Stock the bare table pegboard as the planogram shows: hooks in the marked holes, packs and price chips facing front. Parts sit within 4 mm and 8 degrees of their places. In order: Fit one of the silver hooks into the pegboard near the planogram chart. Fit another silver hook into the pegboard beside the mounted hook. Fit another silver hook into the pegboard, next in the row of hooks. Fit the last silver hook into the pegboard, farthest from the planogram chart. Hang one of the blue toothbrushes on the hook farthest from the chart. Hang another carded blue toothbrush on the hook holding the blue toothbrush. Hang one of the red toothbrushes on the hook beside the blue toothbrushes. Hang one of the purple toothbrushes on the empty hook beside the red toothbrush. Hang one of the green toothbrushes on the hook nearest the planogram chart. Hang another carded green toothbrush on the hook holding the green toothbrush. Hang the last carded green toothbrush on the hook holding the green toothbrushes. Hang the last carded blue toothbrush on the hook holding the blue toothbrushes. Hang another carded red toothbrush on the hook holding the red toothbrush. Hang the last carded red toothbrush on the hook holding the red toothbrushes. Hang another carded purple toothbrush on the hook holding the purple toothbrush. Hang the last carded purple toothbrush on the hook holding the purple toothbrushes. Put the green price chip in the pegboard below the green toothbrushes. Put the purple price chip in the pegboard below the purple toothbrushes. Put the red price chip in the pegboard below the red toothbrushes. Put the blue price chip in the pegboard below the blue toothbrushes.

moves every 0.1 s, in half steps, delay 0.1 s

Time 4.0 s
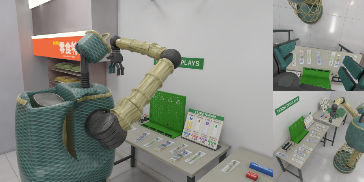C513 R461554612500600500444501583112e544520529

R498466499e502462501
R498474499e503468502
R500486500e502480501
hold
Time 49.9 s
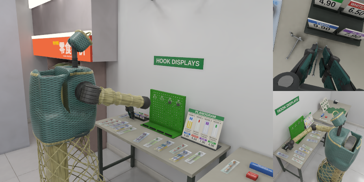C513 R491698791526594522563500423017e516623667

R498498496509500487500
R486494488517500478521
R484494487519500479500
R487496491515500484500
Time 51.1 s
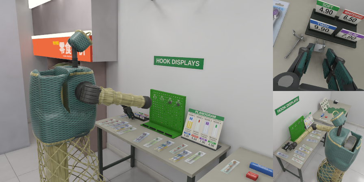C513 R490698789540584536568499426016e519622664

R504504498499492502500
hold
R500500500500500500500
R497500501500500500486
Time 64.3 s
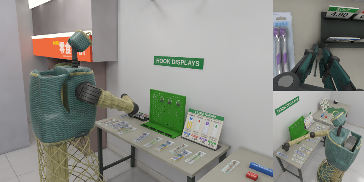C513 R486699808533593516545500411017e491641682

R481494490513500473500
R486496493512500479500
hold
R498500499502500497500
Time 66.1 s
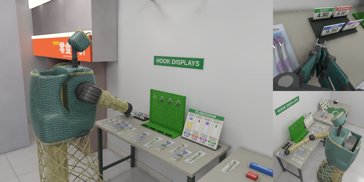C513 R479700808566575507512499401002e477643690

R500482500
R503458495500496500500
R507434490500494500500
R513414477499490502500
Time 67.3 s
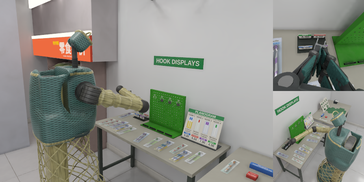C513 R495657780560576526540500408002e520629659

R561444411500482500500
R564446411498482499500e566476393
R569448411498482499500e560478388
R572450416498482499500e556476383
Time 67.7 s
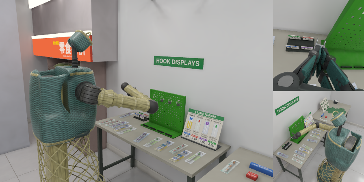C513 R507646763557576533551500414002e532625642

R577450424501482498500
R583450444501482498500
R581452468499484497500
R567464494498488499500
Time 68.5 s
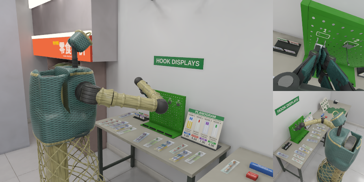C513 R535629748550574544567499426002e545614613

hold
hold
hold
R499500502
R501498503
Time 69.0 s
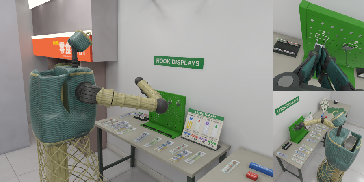C513 R535629748551574544567499425002e545614613

R502498504499498502500
R504498505
R506496506502498501500
R507494507502498501500
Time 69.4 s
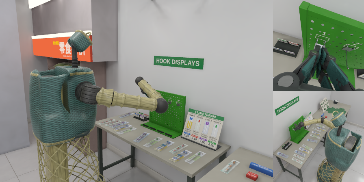C513 R536628749549575544567499426002e545614613

R507496507
R507496507
R506496506
R504496505
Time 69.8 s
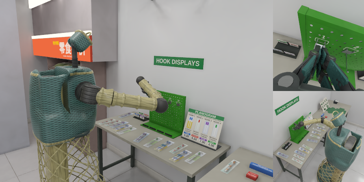C513 R538628751549575545568500427002e545614614

R504496505
hold
hold
hold
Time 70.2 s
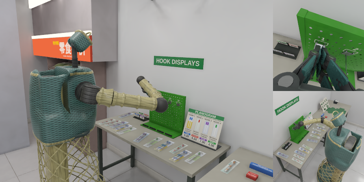C513 R539627752549575545568500427002e545613614

R498504499504500493500
R498508499511500488500
R499512497519500479500
R498518496524500471500
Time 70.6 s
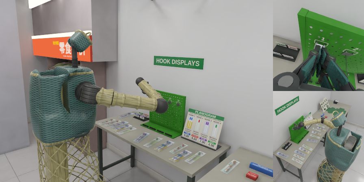C513 R538628751553569549568499427002e545614613

R497522498528500468500e495544468
R498522499531500468500e491550470
R500522500529498467500e489552469
R499522502529498467500
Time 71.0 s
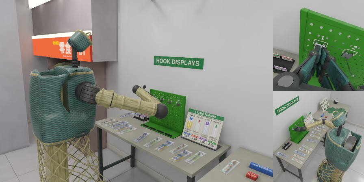C513 R538633751567543561568499426002e544622606

R501522503531500468500
R503522502532500466500
R505522503530500465500
R506522506529500467500
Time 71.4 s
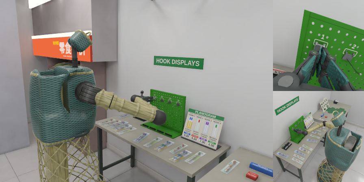C513 R539637751573511567568499426002e541633601

R506522506529500467500
R507520507528500468500
R506516506521500476500
R502512504514500483500e488526504
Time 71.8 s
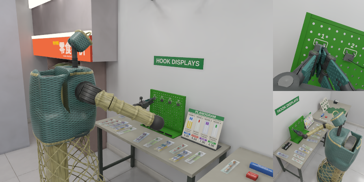C513 R541642753572481566567499426002e537643601

R499506502508498491500e493516500
hold
hold
R498498499500500500500
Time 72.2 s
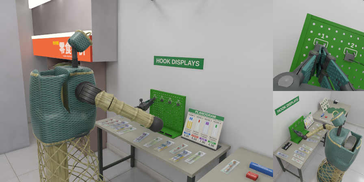C513 R541643753571473565568499426002e535647601

hold
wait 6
R500500500500500500539
hold
hold
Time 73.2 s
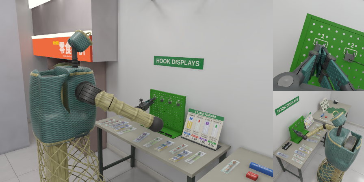C513 R541642753571473566568499426016e535646601

hold
hold
hold
R484500487
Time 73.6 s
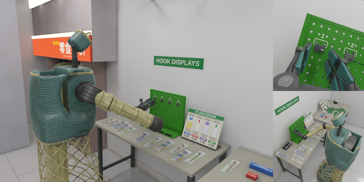C513 R541643753571473566568499426045e535646601

R471502471499500502500
R467506445493500507500
R475512421485500516500
R502522403475502527500
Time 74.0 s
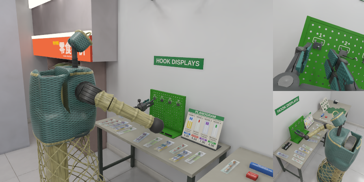C513 R536644744572479567568498427045e536647596

R526530395467500536519
R545536393462500539500e518440382
R552540393461500541500e512434383
R556540393461500541500
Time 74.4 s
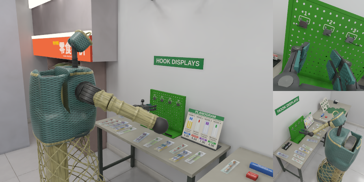C513 R541651722573515567568498427063e539637573

R558540394461500541500
R556544393461500541500
R555544395461500541500e493428416
R555546395460500543500e491434427
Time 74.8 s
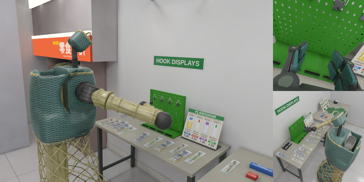C513 R554661698562553557569497428064e540620550

R553548396460500543500e489444440
R550550396460500543500e489456455
R548554395460500543500
R545558396460500543500
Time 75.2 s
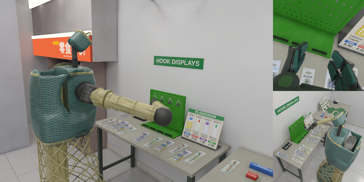C513 R566673672537587534570498429064e537607534

R539562401461498541500
R528568408462498539500e501504503
R515570419463500538500
R505558441471500529500
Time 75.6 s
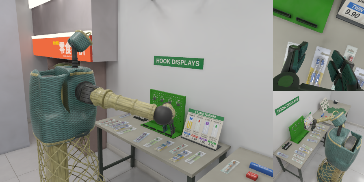C513 R571686654511599512571500430064e537605533

R502538465482500517500
R497518483490500508500
R498504496
hold
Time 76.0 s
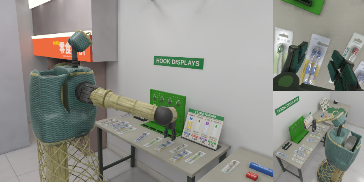C513 R571693647500600500572500430064e538607535

hold
hold
R497506498
R491514496
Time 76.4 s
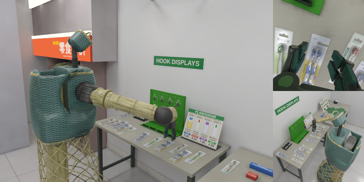C513 R572693647500600500571500430064e538607536

R486524493
R485530490498500499484
R488530492
R494526498
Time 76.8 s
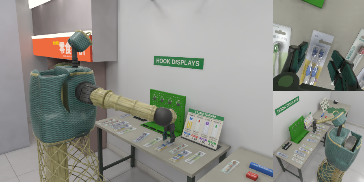C513 R569699645500600499571499430058e537608535

R497520501
R500512500
R500504500
hold
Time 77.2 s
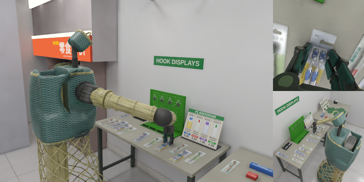C513 R569703645500600499571499430048e537610535

R499498502500500500484
hold
hold
hold
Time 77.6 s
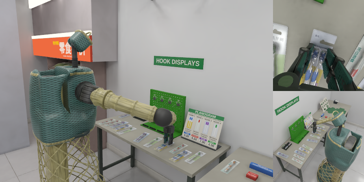C513 R569703645500600499571499430034e537610535

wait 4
R497498501
hold
hold
hold
R499490502
R498478503501500498500
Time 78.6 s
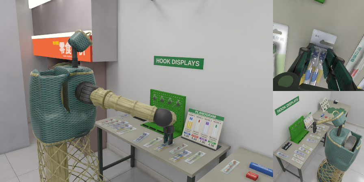C513 R568702645500600499571499430034e537609535

R493454510506500494500e496488485
R486434522513500487500e491488475
R472420542520502477500
R459418562527502470500
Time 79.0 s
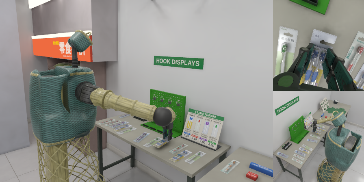C513 R565689650510599509571499429034e536606531

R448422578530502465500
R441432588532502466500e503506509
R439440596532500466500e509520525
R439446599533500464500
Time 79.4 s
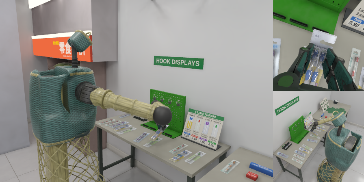C513 R555675666532590528570497428034e536605531

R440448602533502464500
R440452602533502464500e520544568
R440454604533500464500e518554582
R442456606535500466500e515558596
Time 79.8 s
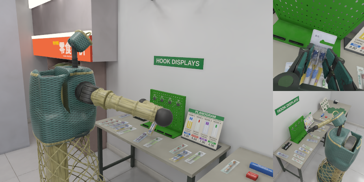C513 R542664688555569548568497427034e540612543

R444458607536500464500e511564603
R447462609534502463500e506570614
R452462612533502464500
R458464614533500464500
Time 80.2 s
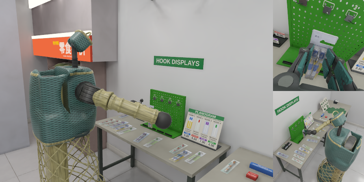C513 R530654712569538561567498426034e543625565

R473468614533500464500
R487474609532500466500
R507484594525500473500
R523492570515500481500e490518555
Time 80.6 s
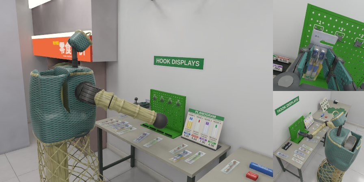C513 R526647738575502567567500425034e540637594

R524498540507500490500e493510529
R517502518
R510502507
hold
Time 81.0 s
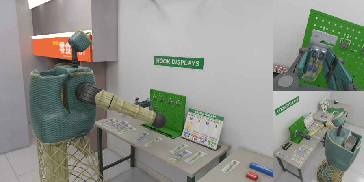C513 R529646743575497567567500425034e540638598

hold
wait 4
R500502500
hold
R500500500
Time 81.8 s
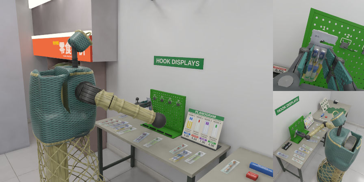C513 R530647743575497567567500425034e540638598

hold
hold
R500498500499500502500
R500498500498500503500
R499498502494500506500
